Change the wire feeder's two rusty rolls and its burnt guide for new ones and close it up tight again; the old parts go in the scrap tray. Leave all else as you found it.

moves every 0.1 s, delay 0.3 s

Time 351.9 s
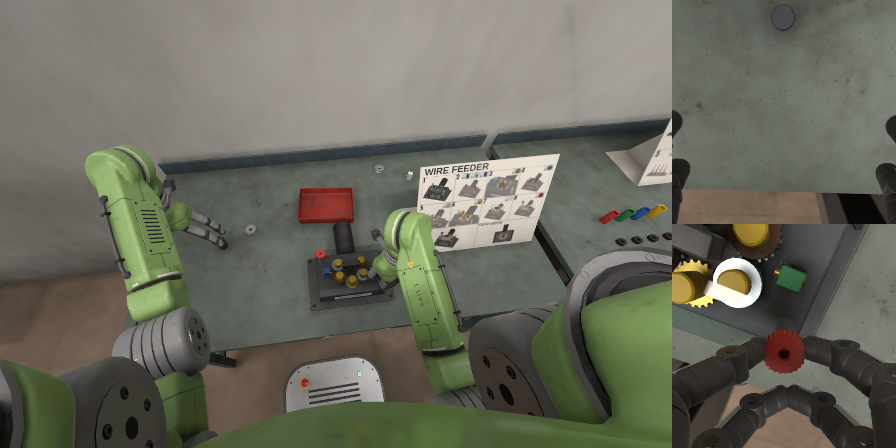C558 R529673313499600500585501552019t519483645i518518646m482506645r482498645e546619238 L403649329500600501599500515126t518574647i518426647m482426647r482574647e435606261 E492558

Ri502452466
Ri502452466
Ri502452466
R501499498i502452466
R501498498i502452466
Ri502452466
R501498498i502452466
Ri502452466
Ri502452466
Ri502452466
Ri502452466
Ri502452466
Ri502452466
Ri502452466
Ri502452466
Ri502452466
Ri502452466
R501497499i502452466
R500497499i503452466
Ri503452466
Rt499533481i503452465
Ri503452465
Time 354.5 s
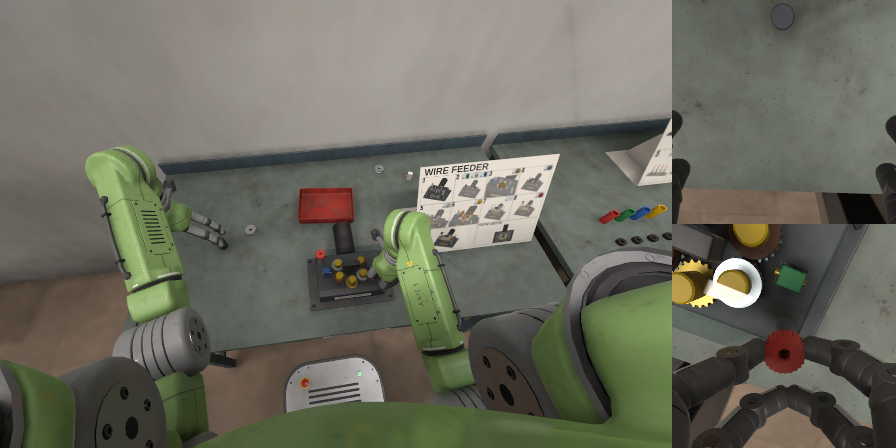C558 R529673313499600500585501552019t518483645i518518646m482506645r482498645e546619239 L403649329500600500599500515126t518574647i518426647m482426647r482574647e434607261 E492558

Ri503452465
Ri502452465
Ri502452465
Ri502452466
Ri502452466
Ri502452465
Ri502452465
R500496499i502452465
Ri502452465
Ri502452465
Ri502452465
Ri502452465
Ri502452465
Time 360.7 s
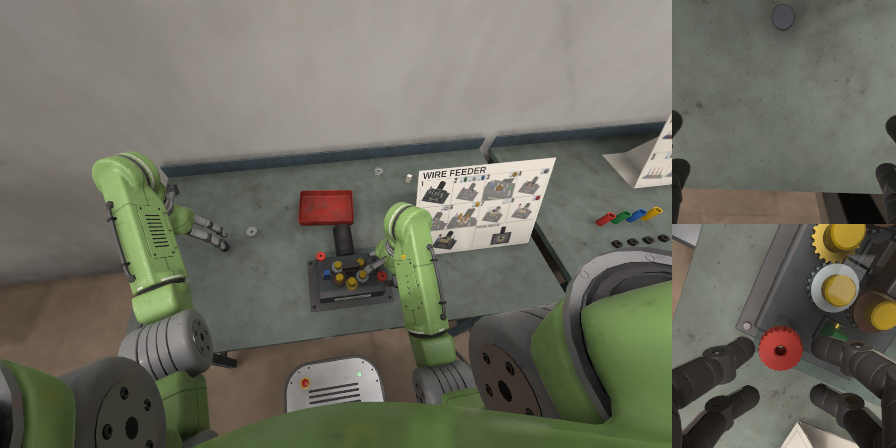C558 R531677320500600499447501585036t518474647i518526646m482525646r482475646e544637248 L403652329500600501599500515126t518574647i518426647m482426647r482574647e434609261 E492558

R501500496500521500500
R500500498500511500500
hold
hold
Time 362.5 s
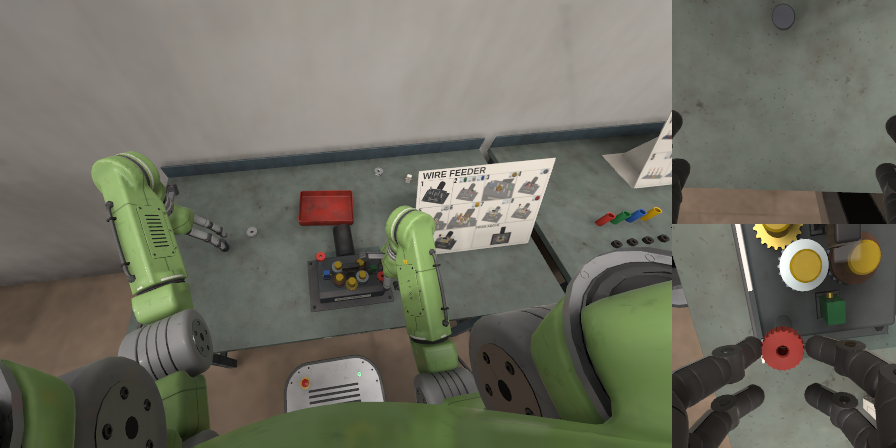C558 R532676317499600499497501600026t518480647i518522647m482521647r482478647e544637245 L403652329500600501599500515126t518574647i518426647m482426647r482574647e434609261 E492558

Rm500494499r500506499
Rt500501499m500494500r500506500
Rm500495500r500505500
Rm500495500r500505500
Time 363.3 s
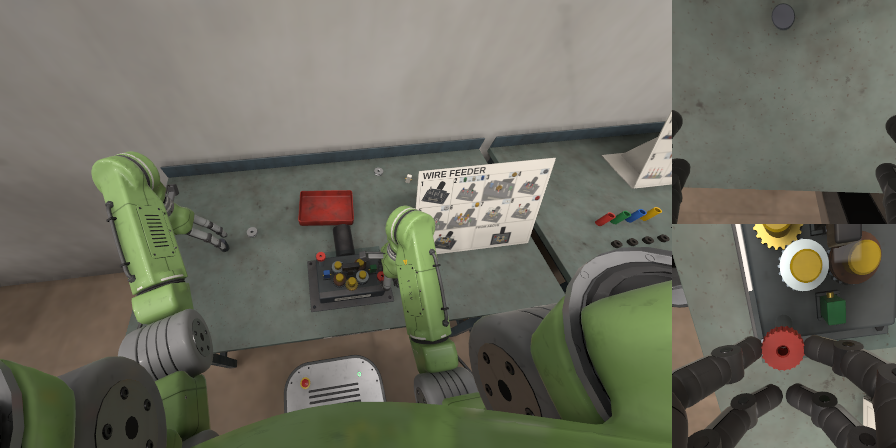C558 R532676317499600499497501600025t518479647i518520646m482508647r482492647e544637245 L403652329500600501599500515126t518574647i518426647m482426647r482574647e434609261 E492558

Rt500536478i500454468m500456461r500544461
Ri500455469r500542463
R501500500t500535479m500457463r500543464
Ri500454469r500542464
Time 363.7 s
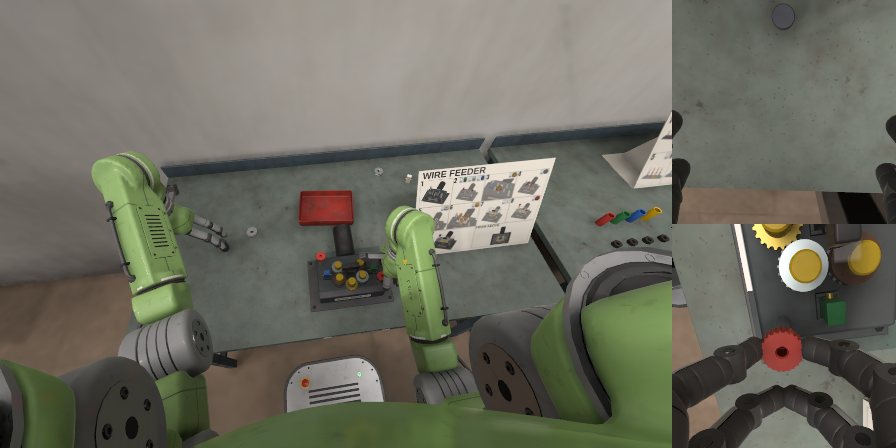C558 R532677317499600499497501600019t518482646i518517645m482504645r482495645e544637246 L403652329500600501599500515126t518574647i518426647m482426647r482574647e434609261 E492558

R501500501501497500500
R501500502501490500500
R501500503500482500500
R500500504500473500500
R499500505500466500500
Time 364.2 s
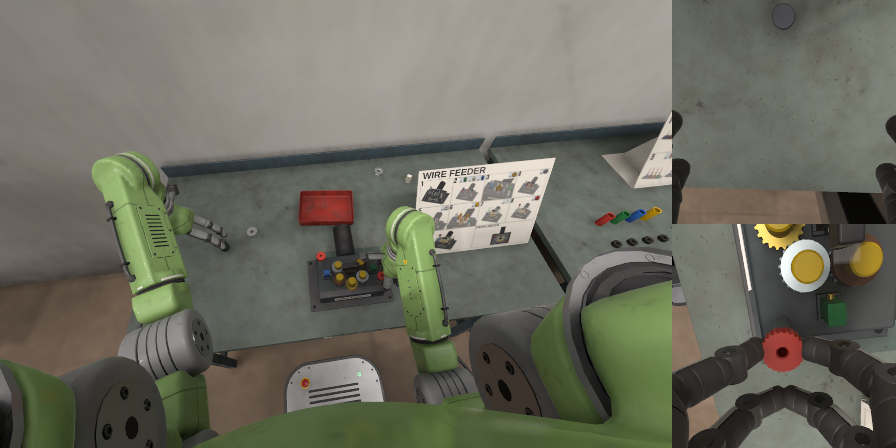C558 R532677318499600500493500600019t518482646i518517645m482504645r482495645e544637246 L403652329500600501599500515126t518574647i518426647m482426647r482574647e434609262 E492558

R498499505500463500500
R497499504500463500500e500491503
R496499504501463500500
R495499503501463500500
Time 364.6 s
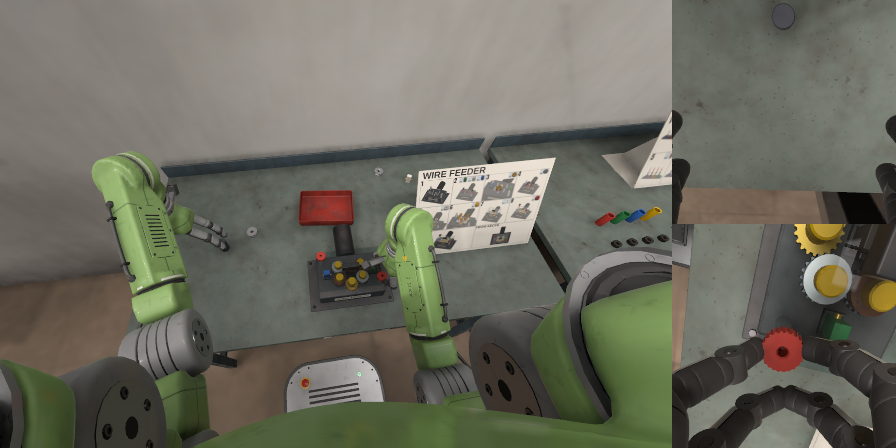C558 R531677319499600499453501588019t519482646i518517645m482504645r482495645e544636247 L403652329500600501599500515126t518574647i518426647m482426647r482574647e434609261 E492558

R495499503501463500500
R494499502500464500500
R493499502500464500500
R493500501500463500500
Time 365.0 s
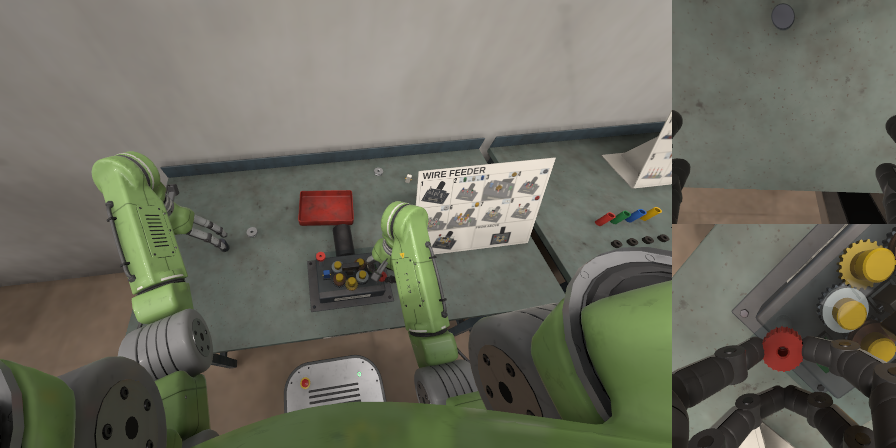C558 R530677321500600499413501550019t519482646i518517645m482504645r482495645e544633248 L403652329500600501599500515126t518574647i518426647m482426647r482574647e434609261 E492558

R494499500500463500500
R494499500500464500500
R494500499500464501500
R494500498501463501500
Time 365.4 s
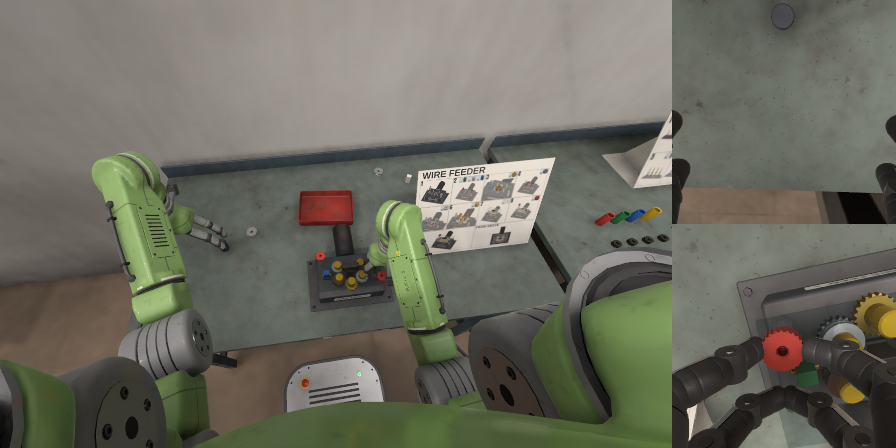C558 R527677322501600499400501497019t519482646i518517645m482504645r482495645e544631249 L403652329500600501599500515126t518574647i518426647m482426647r482574647e434609261 E492558

R494500497501463500500
R494499497500463500500
R495499497500463500500
R495499497500464500500
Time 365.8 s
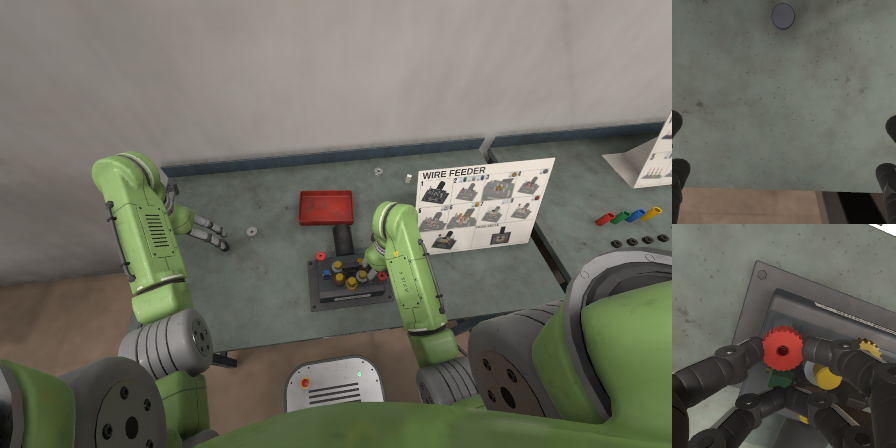C558 R525677321501600500417501445019t519482645i518517645m482504645r482495645e544629249 L403652329500600501599500515126t518574647i518426647m482426647r482574647e434609262 E492558

R496500496500464500500e502491496
R497499495500463501500
R498499495500463501500
R499500495500463500500
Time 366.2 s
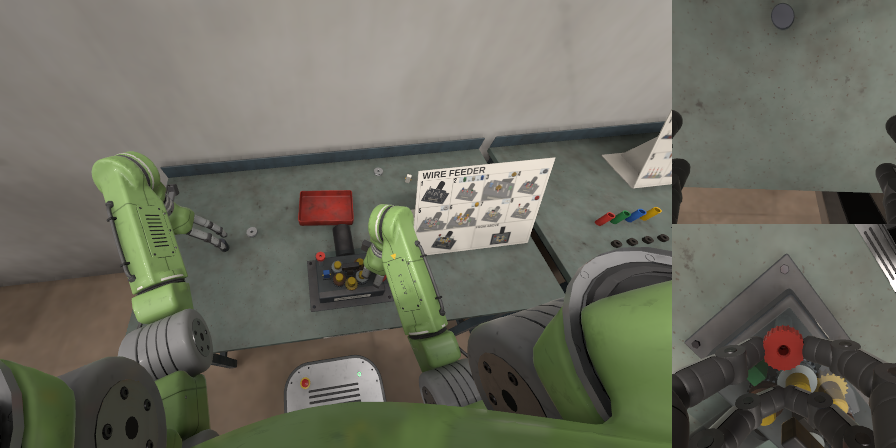C558 R523677320501600500457501410019t519483645i518518645m482504645r482495645e544627247 L403652329500600501599500515126t518574647i518426647m482426647r482574647e434609262 E492558

R499500496501463500500
R500500496501463500500
R502499495500462500500t499532481i501453467e501499495
R503500495500462500500e501504495
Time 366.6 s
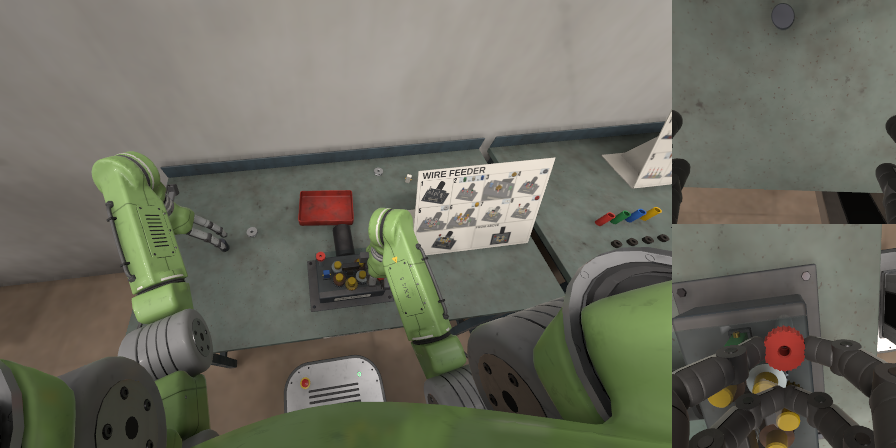C558 R523677318501600500511500401019t519484645i518518645m482504645r482495645e545623245 L403652329500600501599500515126t518574647i518426647m482426647r482574647e434609262 E492558

R504500496500463501500
R504499497500463501500e501503495
R505500497500463500500
R506500497501463500500e500504496
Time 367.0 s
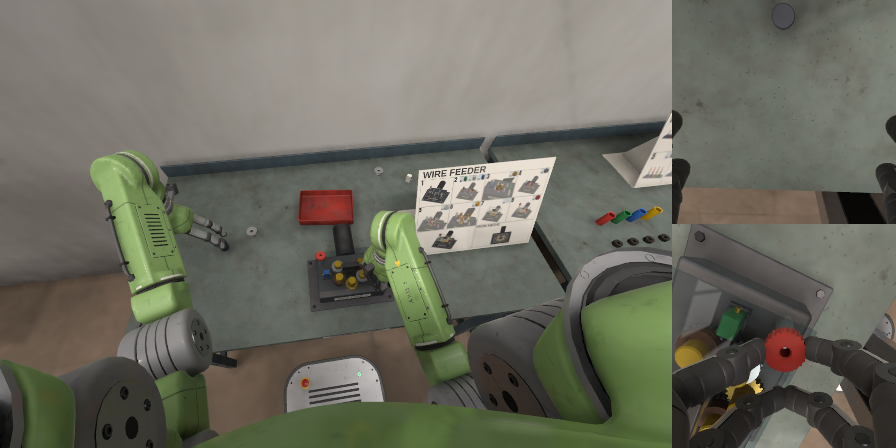C558 R524676315501600501562500421019t518484645i518518646m482504645r482495645e546622243 L403651329500600501599500515126t518574647i518426647m482426647r482574647e434609262 E492558

R506500498500463500500 L501499500e500497499
R506499499500463500500e500503498
R506498500500464500500
R506496500500464500500e499503499
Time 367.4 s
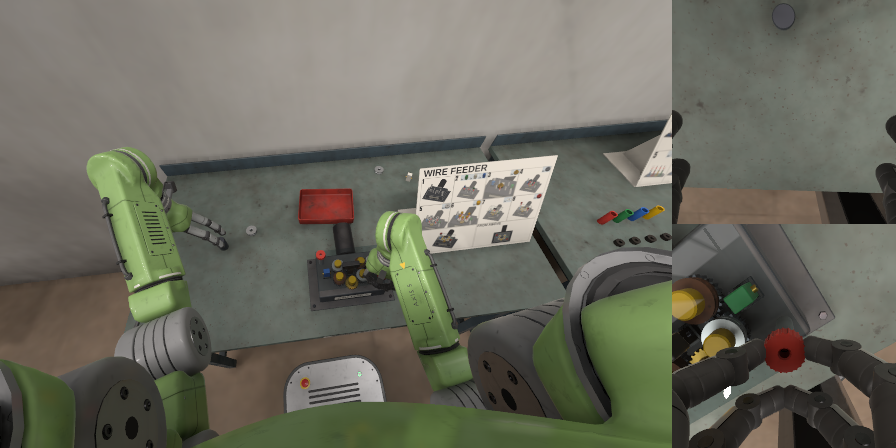C558 R526674314500600501594501465019t517483645i518518645m482504645r482495645e547621241 L403649329500600501599500515126t518574647i518426647m482426647r482574647e434607262 E492558

R506496501500463500500
R505495501501466500500
R504495502501473501500
R503495502501482501500
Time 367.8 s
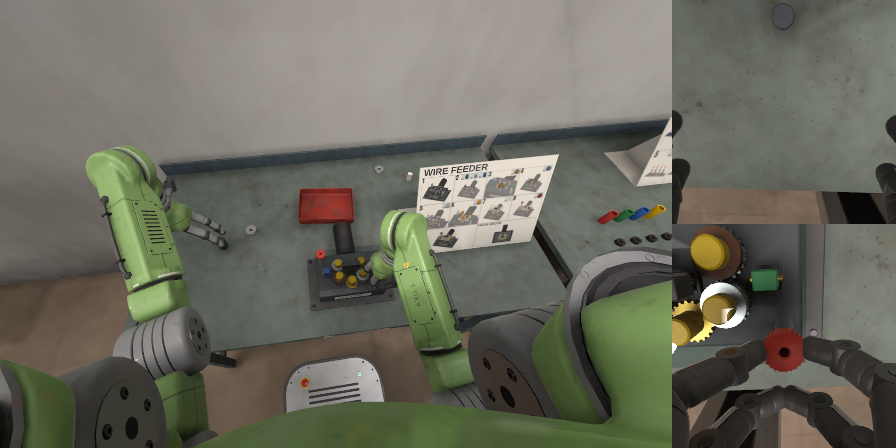C558 R528673313500600500598500519019t517483645i518518645m482504645r482495645e546620240 L403649329500600500599500515126t518574647i518426647m482426647r482574647e434607262 E492558

R501495501501492500500
hold
hold
hold
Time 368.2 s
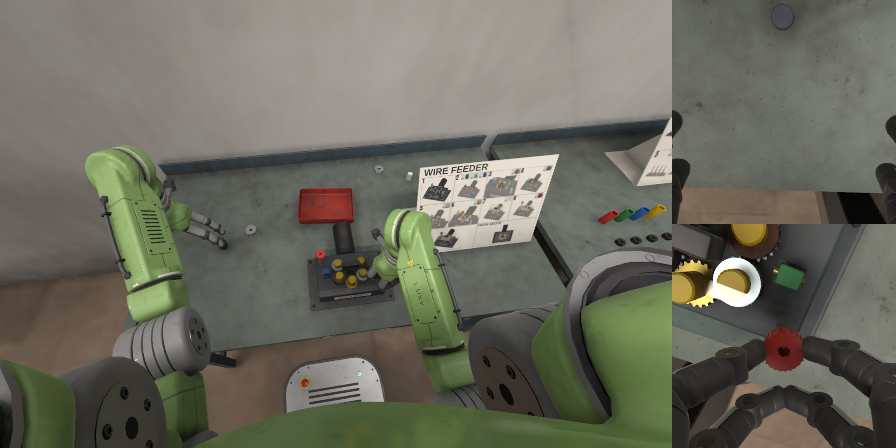C558 R529673314499600500585501552019t517483645i518518646m482504645r482495645e546618239 L403649329500600500599500515126t518574647i518426647m482426647r482574647e434607261 E492558

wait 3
R500499500t501521490i499468483m500471481r500529481 L500502499
R500500500t500504499i500494499m500494498r500506498
R500500500t500499500i500501500m500501500r500499500e500506500
R500501499500502500500t500499500i500501500
R499502499500508500500t500499499i500501499m500501499r500499499
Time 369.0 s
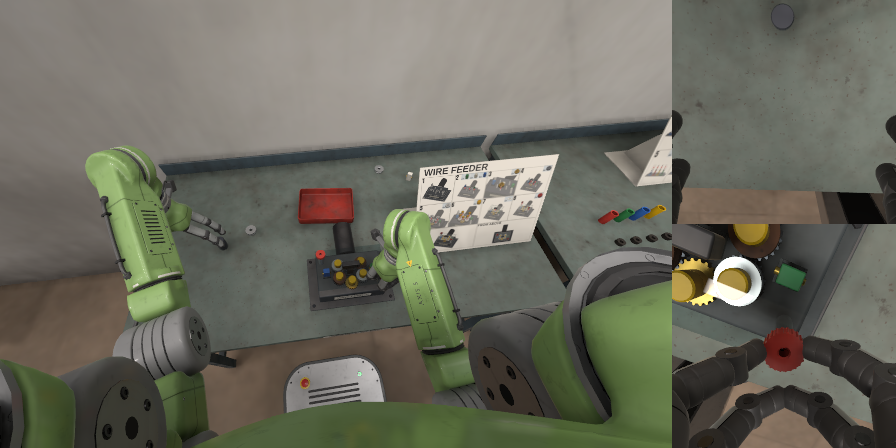C558 R529673314500600500585501553019t517483645i518518646m482504645r482495645e546619239 L403649329500600500599500515126t518574647i518426647m482426647r482574647e434607261 E492558

R498501499500516500500t500498500i500502500m500501500r500499500
R496501498500526500500t500492500i500507500m500510500r500490500
R495501496500533500500t501491501i500509501m500517501r500483501
R495500497500536500500t501494501i500505501m500516501
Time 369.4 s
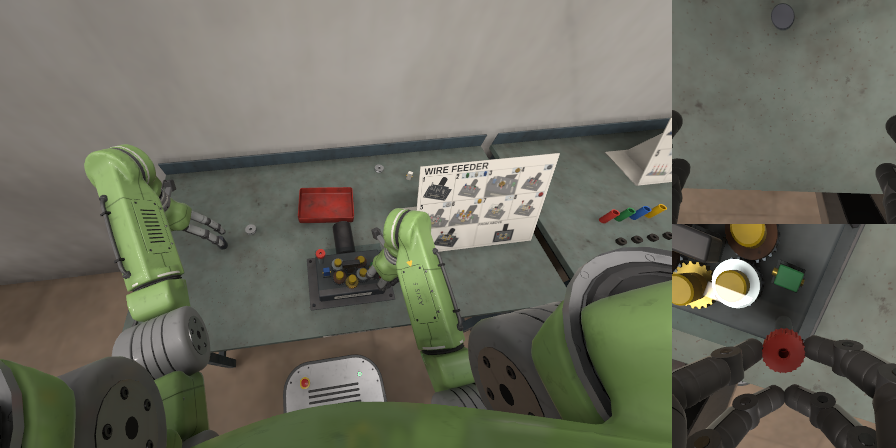C558 R529672314499600500587500548024t517480646i518520646m482507646r482493645e546619239 L403648329500600501599500515126t518574647i518426647m482426647r482574647e434606262 E492558

R495499498500536500500t501500501i500501501r500490501
R494499499500536501500t500503500i500498500m500505500
R495500501500537500500
R495500502500537500500r500499500
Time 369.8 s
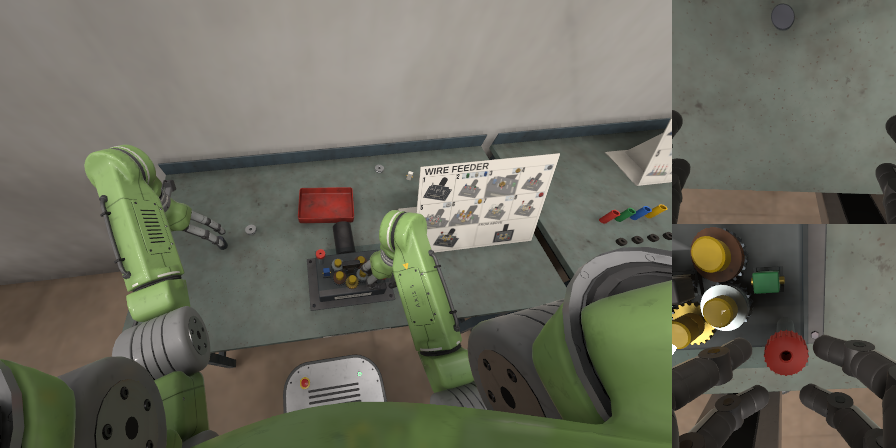C558 R527673313500600501600500505040t518472646i518528647m482521646r482479646e546622240 L403648329500600501599500515126t518574647i518426647m482426647r482574647e434607261 E492558

R496500502500536500500
R497500503500536500500
R497500503500537500500
R498500503500536500500
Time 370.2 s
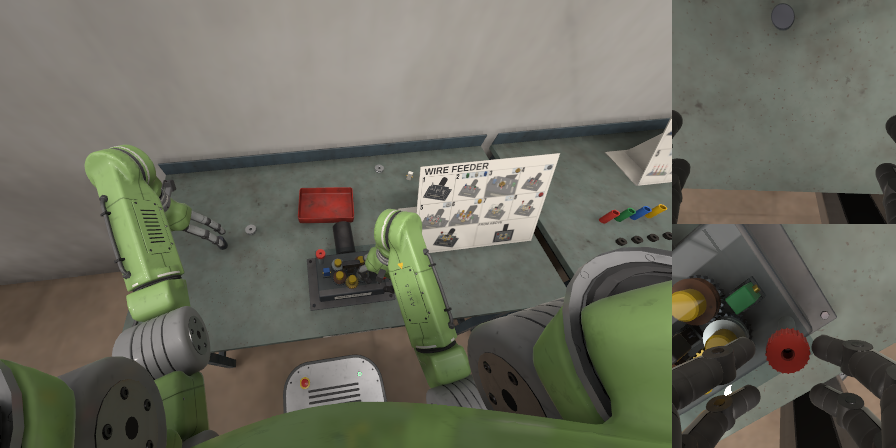C558 R525673314500600501588500452036t518474646i518526647m482526646r482475647e546625242 L403648329500600500599500515126t518574647i518426647m482426647r482574647e434607262 E492558

R498499504500536500500
R498499504500536500500
R498500504500536500500
R500500505500536500500
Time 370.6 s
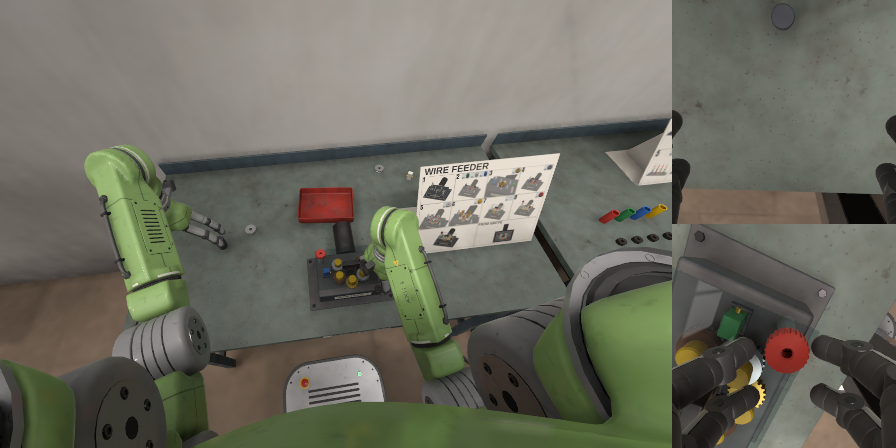C558 R524673316500600501550500413036t518474646i518526647m482526646r482475647e546629244 L403648329500600501599500515126t518574647i518426647m482426647r482574647e434607261 E492558

R501499505500537500500
R502499504500537500500
R502499504500536500500e499501505
R503499504500536500500
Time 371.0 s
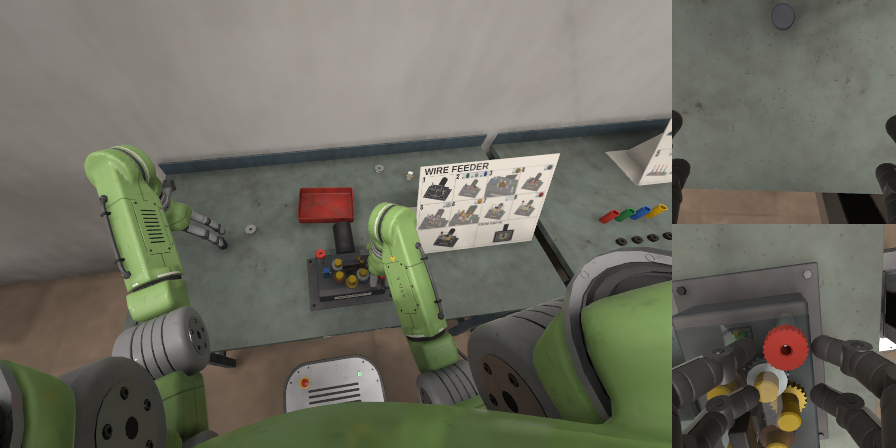C558 R523673318501600500497500400036t518474646i518526647m482526646r482475647e545631247 L403648329500600501599500515126t518574647i518426647m482426647r482574647e434607261 E492558

R504499504500536500500e499498504
R505500504500536500500
R505499503501537500500e499499502
R505499502501537500500
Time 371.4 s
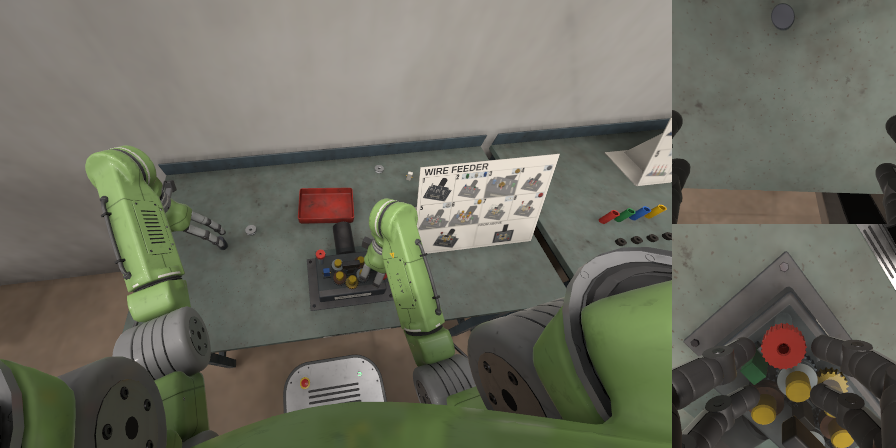C558 R524673320501600500445500417036t518474646i518526647m482526646r482475647e544633249 L403649329500600500599500515126t518574647i518426647m482426647r482574647e434607261 E492558

R505499501500536500500e500498500
R506500500500536500500
R506500499500536500500e500499500
R506500499500536500500
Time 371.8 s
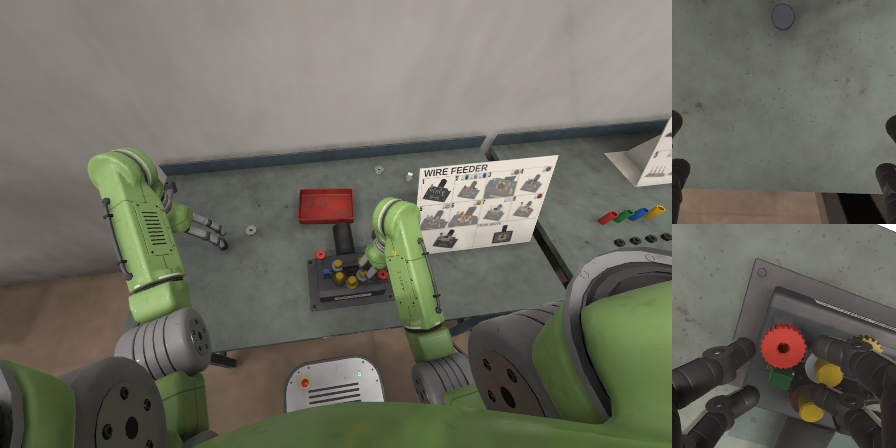C558 R526674322501600500409501458036t518474646i518526647m482526646r482475647e544634250 L403650329500600501599500515126t518574647i518426647m482426647r482574647e434608261 E492558

R506500498500537500500e500499499
R506500498500537500500
R506500496500536500500
R506500496500536500500e500500497
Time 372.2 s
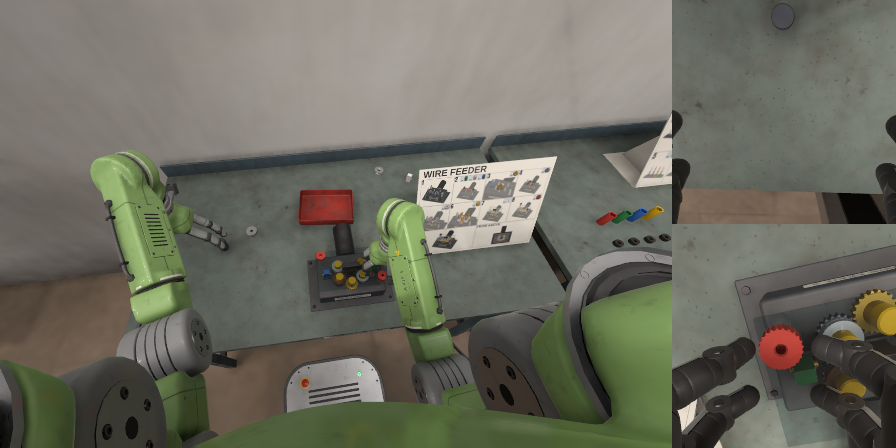C558 R528676322500600499401501511036t518474646i518526647m482526646r482475647e544636250 L403652329500600500599500515126t518574647i518426647m482426647r482574647e434608261 E492558

R505500496500536500500 Le500504501
R504500495500536500500e501498496
R503500494500537500500
R502498494500537500500e501497495
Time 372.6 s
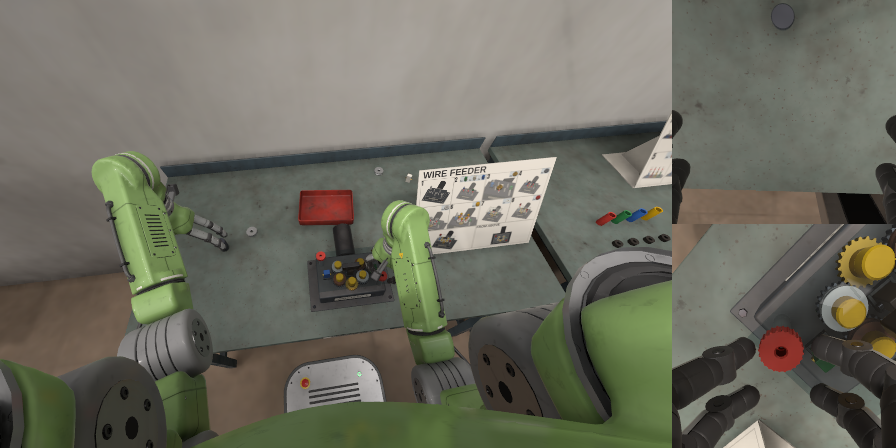C558 R530677321500600499421501562036t518474646i518526647m482526646r482475647e544637249 L403652329500600500599500515126t518574647i518426647m482426647r482574647e435609261 E492558

R501500494500535500500
R501500495500528500500e501497496
R501499496500521500500
R500499498500511500500
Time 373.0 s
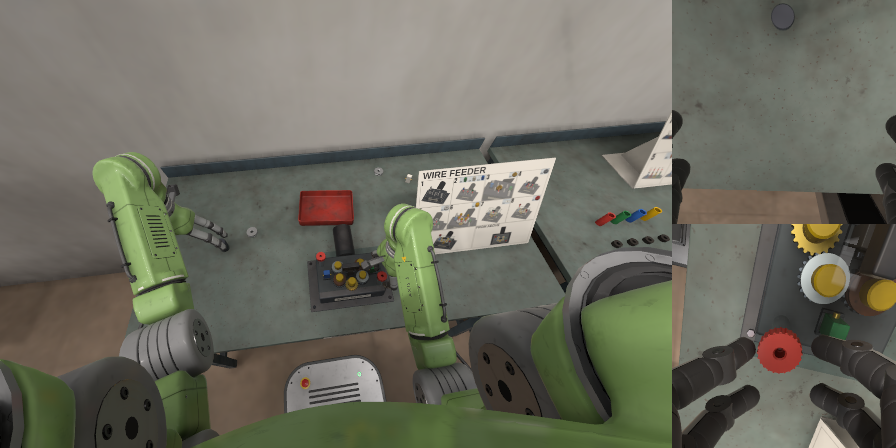C558 R531677319499600499466501594036t518474646i518526647m482526646r482475647e544637247 L403653329500600500599500515126t518574647i518426647m482426647r482574647e434610261 E492558

R500500499
hold
R501499499500500500500
hold
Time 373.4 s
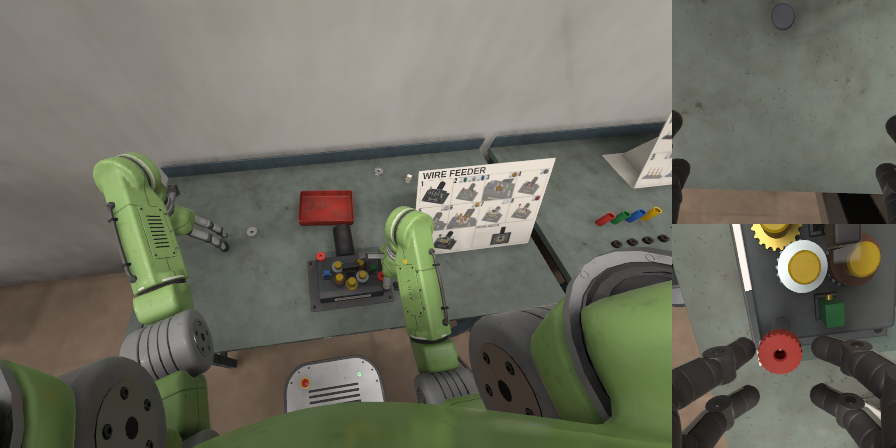C558 R532677318499600499497501600036t518474646i518526647m482526646r482475647e544637245 L403653329500600501599500515126t518574647i518426647m482426647r482574647e434610261 E492558

R500497498t500502500i500497500m500498500r500503500 L500497498
R500497497t500505500i500495500m500495500r500505500
R501497497i500495500 L501498499
Rt500505500i500495500m500495500r500505500
